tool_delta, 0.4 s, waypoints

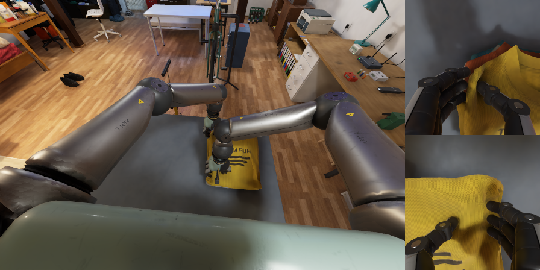R 71 672 246, 0 100 0, -100 0 9, 44, tips 0 -32 145, 23 30 147, 0 30 147, -23 30 147. L 54 674 486, 0 100 0, 100 0 -10, 13, tips 0 16 144, 23 -12 146, 0 -15 146, -23 -14 146. Base. Head 5 55. Camera 758, 0 82 57, 100 0 0

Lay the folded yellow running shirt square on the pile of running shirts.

R501500501500500500501t500500500i500502501m500500501r500503501 L500500500500500500524t500513501i500486501m500489500r500488500 B500500500
